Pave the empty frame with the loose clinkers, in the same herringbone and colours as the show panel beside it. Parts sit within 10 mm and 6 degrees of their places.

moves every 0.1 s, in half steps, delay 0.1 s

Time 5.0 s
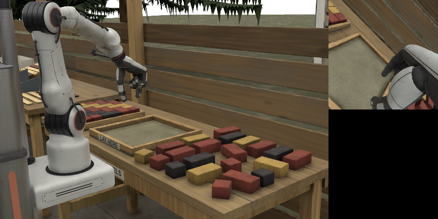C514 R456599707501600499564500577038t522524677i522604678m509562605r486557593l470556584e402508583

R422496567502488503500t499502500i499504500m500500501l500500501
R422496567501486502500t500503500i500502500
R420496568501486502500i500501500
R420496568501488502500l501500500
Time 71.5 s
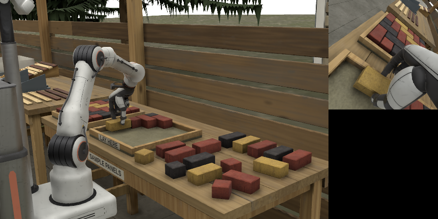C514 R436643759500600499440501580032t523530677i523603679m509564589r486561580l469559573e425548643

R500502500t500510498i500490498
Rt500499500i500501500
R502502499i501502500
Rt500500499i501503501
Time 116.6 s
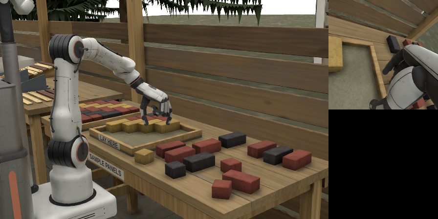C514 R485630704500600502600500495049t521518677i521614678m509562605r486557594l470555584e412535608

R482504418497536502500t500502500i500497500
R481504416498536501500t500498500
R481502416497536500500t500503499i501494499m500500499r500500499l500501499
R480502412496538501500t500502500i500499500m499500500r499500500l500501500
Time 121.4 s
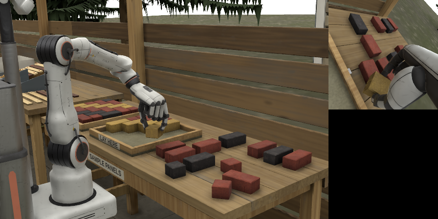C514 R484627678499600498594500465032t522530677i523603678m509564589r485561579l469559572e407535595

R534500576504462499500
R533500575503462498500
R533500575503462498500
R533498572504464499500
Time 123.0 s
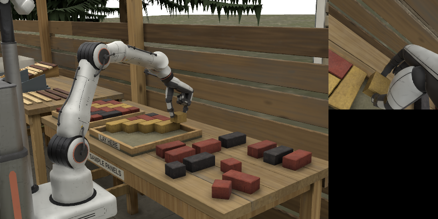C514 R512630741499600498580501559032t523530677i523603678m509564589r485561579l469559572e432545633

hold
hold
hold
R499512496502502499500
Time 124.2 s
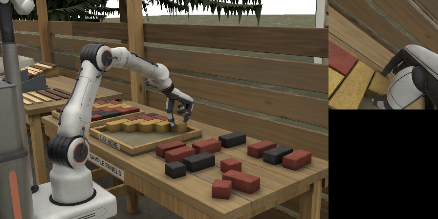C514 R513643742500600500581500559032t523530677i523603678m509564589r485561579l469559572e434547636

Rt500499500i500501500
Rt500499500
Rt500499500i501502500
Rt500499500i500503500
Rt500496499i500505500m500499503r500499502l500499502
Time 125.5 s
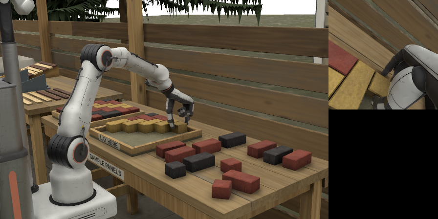C514 R513644742500600500581500559040t521525676i521611678m509562605r486558592l469555584e434547636

R501460494r500500502
R507440478i501498500
R515434455
R524452430500502500500
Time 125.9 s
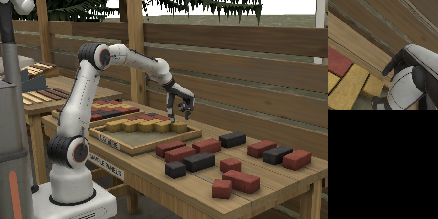C514 R514634739501600500581499559040t521524676i521610678m509562605r486557594l470555584e432545633

R534476408t500501500i500498500
R537494399500504503500t500504500i500496500m500500499r500500499
R536500397t500501500i500499500m499500500r500499500
R536502397498504501500
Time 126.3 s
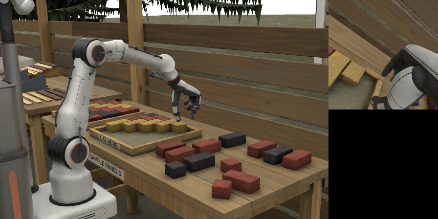C514 R521630720500600501582500557037t521526676i522607678m509562605r486557594l470555584e429541623

R537500399m500500501
R538500398499504498500
R535498400r500501500
R535500400498504501500
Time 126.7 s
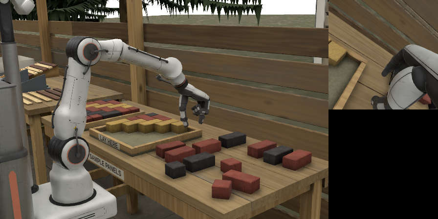C514 R529630698500600501583499555038t521525676i522608678m509562606r486557594l470555584e426538613

R537500399498504501500
R537502399498504501500
R535500400
R536500402497504500500
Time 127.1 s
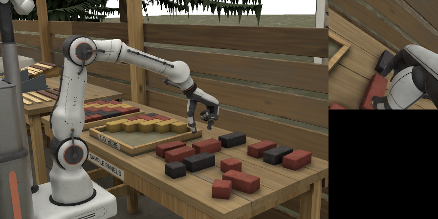C514 R536631676500600501585500553038t521525676i522608678m509562606r486557594l470555584e424536607

R538500400499504498500
R536500402500504500500
R537500399498504501500
R537500399497504500500
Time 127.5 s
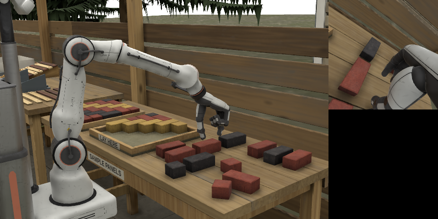C514 R544631655500600501586499551038t521525676i522608678m509562606r486557594l470555584e424536604

R537502399
R535504403
R536506404498504501500
R531510415
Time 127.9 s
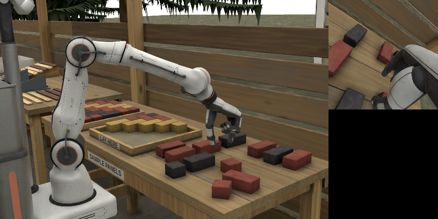C514 R552632633500600501587500550038t521525676i522608678m509562606r486557594l470555584e427537601

R526518428499502498500
R517516451499502498500
R510512469
R504506488
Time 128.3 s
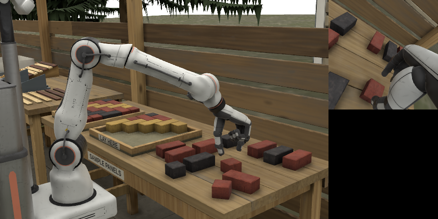C514 R557635619500600501588500548038t521525676i522608678m509562606r486557594l470555584e432538599

hold
hold
hold
hold
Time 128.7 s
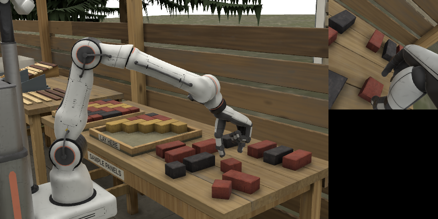C514 R558636618500600500588500548038t521525676i522608678m509562606r486557594l470555584e433538598

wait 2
R497500502
hold
R498498501
hold
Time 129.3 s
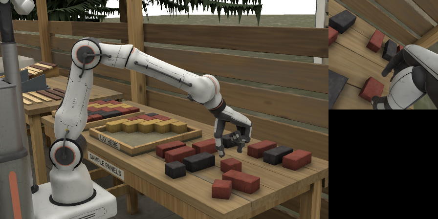C514 R557636618500600500588500548038t521525676i522608678m509562606r486557594l470555584e433538598

hold
R500518500
R502536499
R502544499
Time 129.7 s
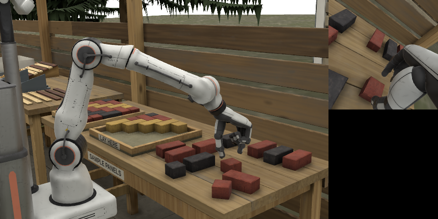C514 R558639618500600500588500548038t521525676i522608678m509562606r486557594l470555584e433538598

R500536497
R497526500
R497518500
hold
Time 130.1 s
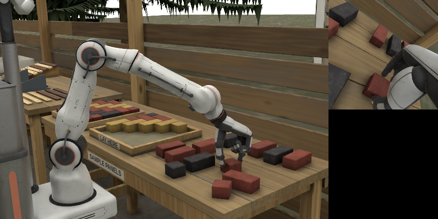C514 R558646618500600500588500548038t521525676i522608678m509562606r486557594l470555584e437539598

R500500500
hold
Rt500506500i500495500
Rt500501500i500489500
Ri500488500
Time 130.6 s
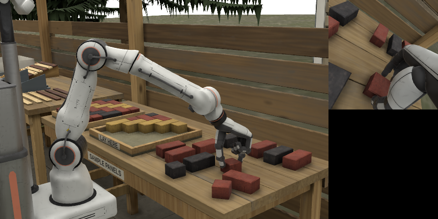C514 R558647618500600500588500548036t521526676i522605678m509562606r486557594l470555584e437539598

Rt500501500i500499500
R497500500t501517498i501489497m500500497r500500498l500500499
Rt502532494i503477494m500499495r500500496l501500496
Rt504540489i505466489r500500496
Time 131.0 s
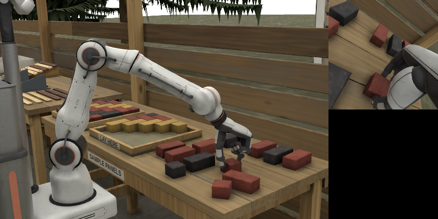C514 R558647618500600500588500548033t521527676i522602678m509562604r486557593l470556584e437539598

Rt503538490m500500495r500500496l501501496
Rt503539490i504463489m500500495r500500496l501501496
Rr500500496
Rm500500496r499501496l500501497
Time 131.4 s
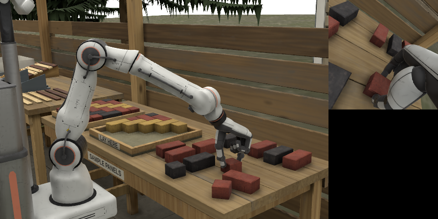C514 R558647618500600500588500548031t521529676i521602678m509561598r486557587l470557578e437539598

Rm500500496r499501496l500501497
hold
R497490500m500501496r500501496l500501497
R497474500
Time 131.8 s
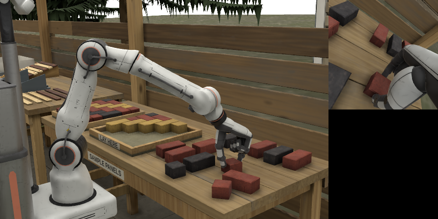C514 R558647618500600500588500548031t521529677i520602678m509561593r486558583l470558575e437539598

R500446500
R498418501m500502498r499502498l500501499
R490412521
R478426556500498500500
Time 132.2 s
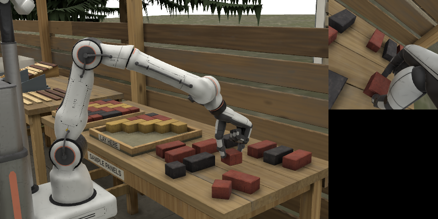C514 R558634619500600500588500548032t521529677i520602678m509563590r486559580l469559573e433538598

R467456586500496500500
R464480598498496501500
R463494601500496500500
R463498604500496500500
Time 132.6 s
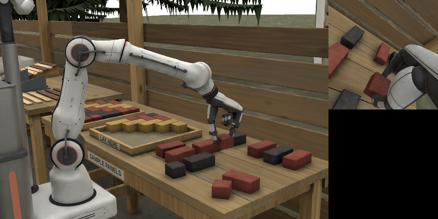C514 R552627637500600500587500550032t521529677i520602678m509564589r485560580l469559572e426537601

R463500601501496502500
R464500603503496500500
R464500603502496499500
R463500604502496499500
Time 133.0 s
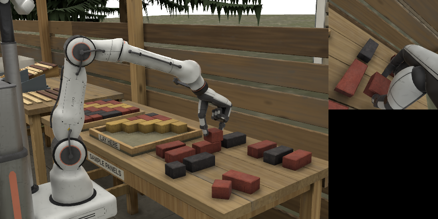C514 R544627660500600500585500552032t521529677i520602678m509564589r485560580l469559572e424536604

R463500601503494500500
R463500601t502538489i507463488r500502499
R464498598502496499500
R463498601502496499500
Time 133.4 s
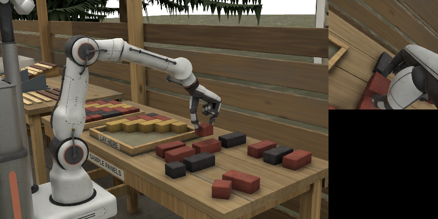C514 R537628683500600500584500555032t521529676i522602678m509564589r485561579l469559572e425537608

R465498600503496500500
R463500604503496500500
R463500601502496499500
R463498601502496499500
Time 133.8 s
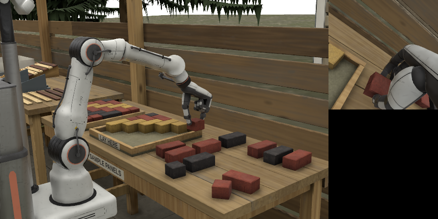C514 R529629705500600500582500557032t519529676i523602678m509564589r486561579l469559572e428539615

R466498594503496500500
R471498581503496500500t505538489i503463488
R477498562
R484496540
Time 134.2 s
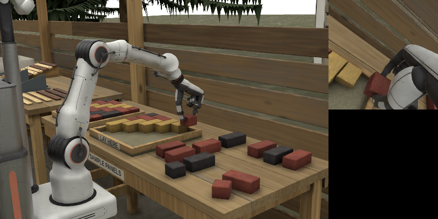C514 R523629725500600499580500559032t520529676i523602678m509564589r486561579l469559572e432542625

R490496521
hold
hold
hold
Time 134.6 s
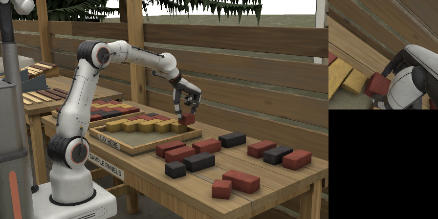C514 R521629730500600500580500559032t520529676i522602678m509564589r486561579l469559572e433543628

hold
hold
R499496496t506538490
R501496494
hold
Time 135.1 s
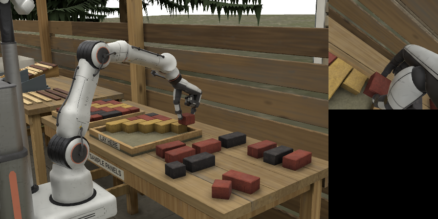C514 R521629730500600500580500559032t521529676i522602678m509564589r486561579l469559572e433543627

hold
hold
R499502498500498500500
R498508497
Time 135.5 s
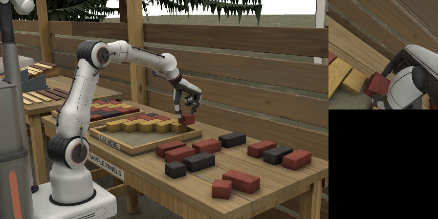C514 R521629729500600500580500560032t522529677i521602678m509564589r486561579l469559572e433543627

R499514496t503538489
R500514497
R499518498
R497522500
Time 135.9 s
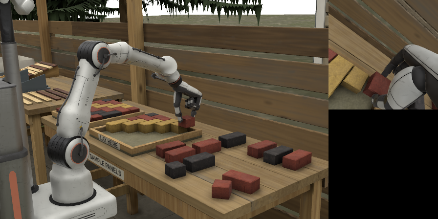C514 R521633729500600500580500560032t522529677i521602678m509564589r486561579l469559572e433543628

R497526500
R499528498
R502528499
R504524499
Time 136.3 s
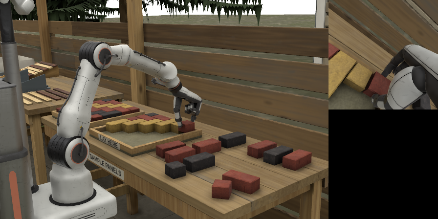C514 R521640730500600500580500560032t522529677i521602678m509564589r486561579l469559572e434544629

R504514499
R502510496t501529493i503472493
R500502497t500510498i501490498
Rt500499500i500501500
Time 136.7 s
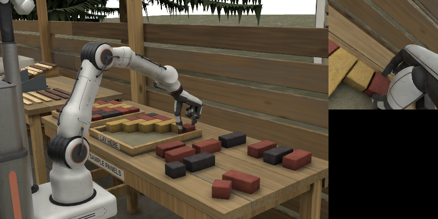C514 R522643730500600501580500560033t522529677i521602678m509564589r486561579l469559572e435545630

Ri500501500
Rt500499500i500503500
Rt500499500i500503500
Rt500497500i500506500m500499502r500499502l500499502
Rt500498500m500499508l500500504
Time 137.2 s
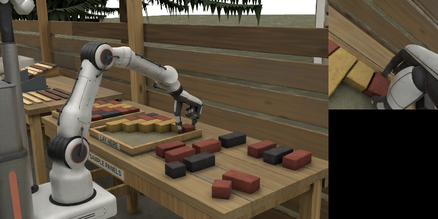C514 R522644730500600501580500560037t522525677i521604678m509564589r486561579l469559572e435545630

Rt500499500i500506501m500497511r500497508l500499505
Rt499501500m500498511r500498505l501497508
Ri500504500m500500508r500498509
Rr500499507l501499503
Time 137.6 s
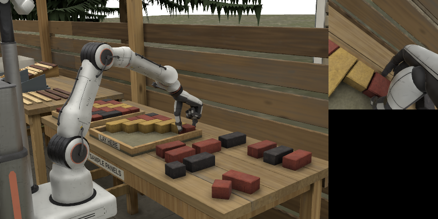C514 R522643730500600501580500560040t522524677i521609678m509561600r486558586l469558578e435545630

Rt500501500m500501503r500499506l501500502
R499498498t500499500i500503500l501500502
R499486498
R499470498r500500501l501499502
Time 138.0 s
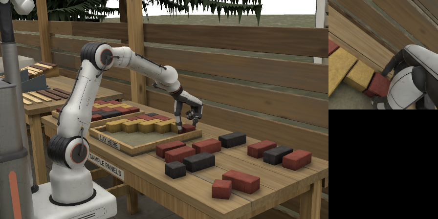C514 R522644730500600501580500560040t521525677i521610678m509562605r486557593l469556583e435545630

R499452498i500498500
R499448498i500497500
R500460497
R500472497
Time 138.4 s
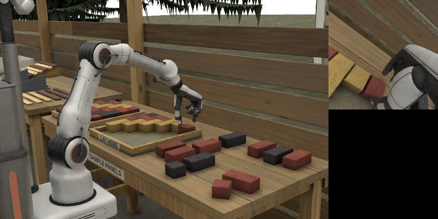C514 R522636730500600500580500560041t521524677i521610678m509562605r486557594l470555585e434544629

R498486497
R499494498
hold
R500498497
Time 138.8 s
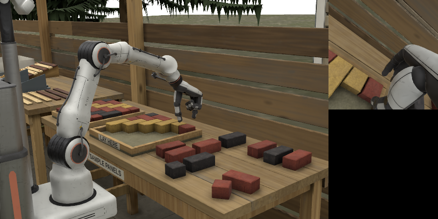C514 R522632730500600500580500560041t521524677i521609678m509562605r486557594l470555585e433543628

B500499500
B500493500
B501481500
R502498496500500500500 B502468500
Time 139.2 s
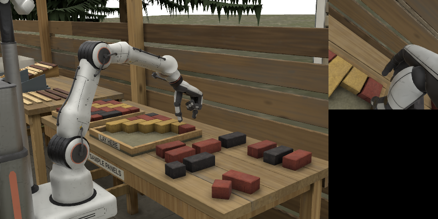C514 R522632729500600500580500560041t521524677i521609678m509562605r486557594l470555585e434543627

B502456500
B502447500
B503441500
B504437500
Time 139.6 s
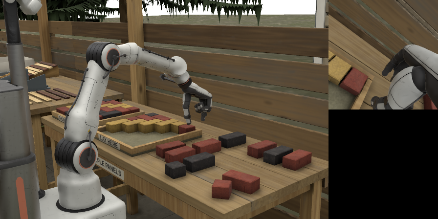C514 R533632715500600500580500560041t521524677i521609678m509562605r486557594l470555585e445544614

B504438499
B503441499
B502447500
B502456500
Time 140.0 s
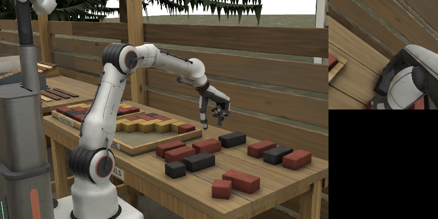C514 R551632694500600500580500560041t521524677i521609678m509562605r486557594l470555585e462544593

B502467500
B502479500
hold
R496498501
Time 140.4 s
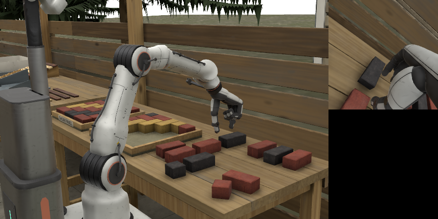C514 R560632682500600500580500560041t521524677i521609678m509562605r486557594l470555585e471543581

hold
hold
hold
hold
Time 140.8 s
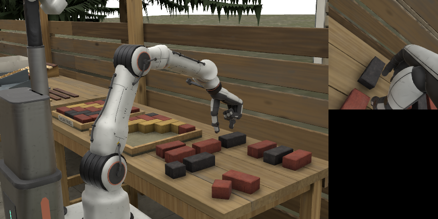C514 R560632682500600500580500560041t521524677i521609678m509562605r486557594l470555585e471543581

hold
R500498478t500501500
R501498456500498500500t500505500i500496500m500500499r500500499l500501499
R500496427500496500500t500502500i500498500m499500500r500500499l500501500
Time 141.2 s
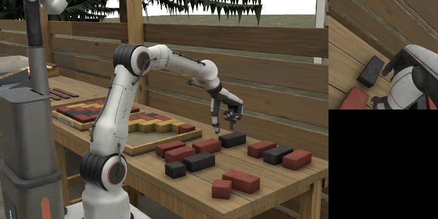C514 R560632680500600500580500560040t521524677i521609678m509562605r486557594l470555585e471543580

R501498407500496500500t500504500i500496500m500500499
R501498392501494502500t500499500i500501500m500500501l500500501
R501498390501494502500i500501500
R502498387498494501500t500498500
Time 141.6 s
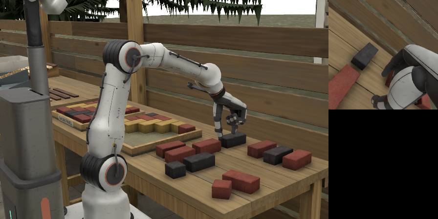C514 R560632659500600501577499563036t521527677i521607678m509562605r486557593l469556585e465538569

R501498390498494501500
R500498388498492501500
R501498390498492501500
R501498390498494501500r500500501
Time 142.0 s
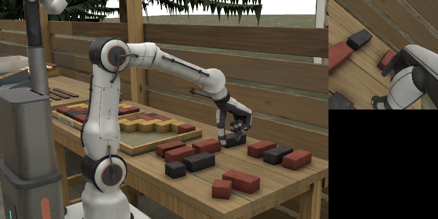C514 R560632636501600501574499567038t521525677i521608678m509562606r486557593l469556585e456535558

R503498388498494501500
R503498388497492502500
R501500390497492502500
R501502390498494501500
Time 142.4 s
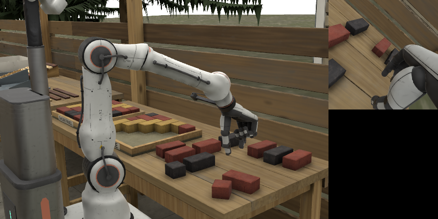C514 R560631612501600501571499571038t521525677i521608678m509562606r486557594l469556585e448535552

R502504391498494501500
R503510406
R503516420497496502500
R500518444
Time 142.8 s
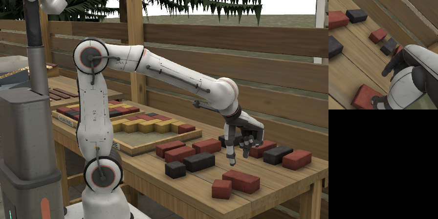C514 R560633590501600501568498573038t521525677i521608678m509562606r486557594l469556585e444535551

R500516466
R501508484
hold
hold
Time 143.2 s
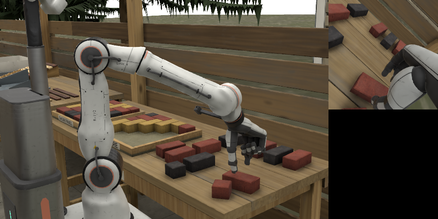C514 R560636583500600501567500574038t521525677i521608678m509562606r486557594l469556585e445535552

hold
hold
hold
R498500501
hold
